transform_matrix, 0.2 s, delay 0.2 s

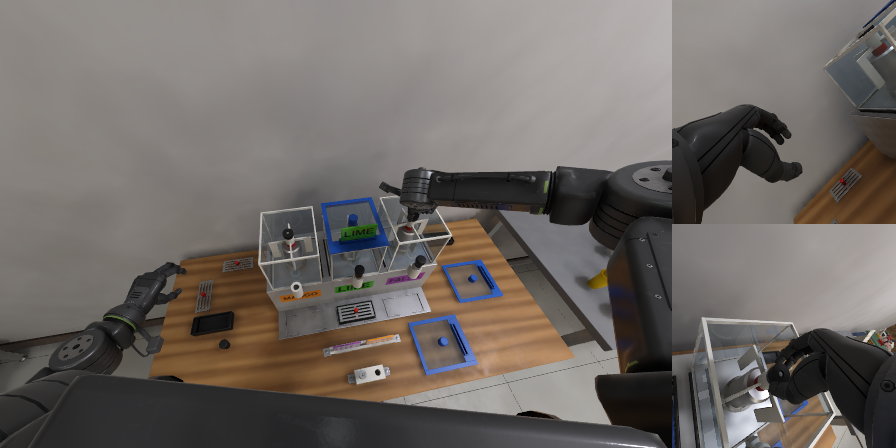R 570 -180 351, 1 1 -100, 80 -60 0, 24, tips 12 22 104, 21 58 105, 6 59 106, -8 33 48, -18 33 44. L 335 416 315, 56 0 -83, -83 1 -56, 34, tips 13 -16 105, 20 -62 105, 5 -63 105, -8 -34 55, -18 -33 50. Base. Head 5 52. Camera 130 8 850, 61 5 -79, 8 -100 0
right matrix: 0.601 0.799 0.005 0.570 0.799 -0.601 0.005 -0.180 0.007 0.001 -1.000 0.351; gripper: 0.024; thumb: 0.012 0.022 0.104; index: 0.021 0.058 0.105; middle: 0.006 0.059 0.106; ring: -0.008 0.033 0.048; little: -0.018 0.033 0.044
left matrix: -0.006 -0.827 0.562 0.335 -1.000 0.009 0.003 0.416 -0.008 -0.562 -0.827 0.315; gripper: 0.034; thumb: 0.013 -0.016 0.105; index: 0.020 -0.062 0.105; middle: 0.005 -0.063 0.105; ring: -0.008 -0.034 0.055; little: -0.018 -0.033 0.050
base: 0.000 0.000 0.000
head: 0.079 0.904

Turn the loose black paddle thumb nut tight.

right matrix: -0.071 0.997 0.002 0.568 0.997 0.071 0.002 -0.182 0.002 0.002 -1.000 0.351; gripper: 0.031; thumb: 0.012 0.018 0.104; index: 0.020 0.062 0.106; middle: 0.005 0.064 0.106; ring: -0.008 0.034 0.048
left matrix: -0.006 -0.825 0.564 0.334 -1.000 0.010 0.003 0.415 -0.008 -0.564 -0.826 0.316; gripper: 0.035; thumb: 0.013 -0.015 0.105; middle: 0.005 -0.063 0.106; ring: -0.008 -0.034 0.054
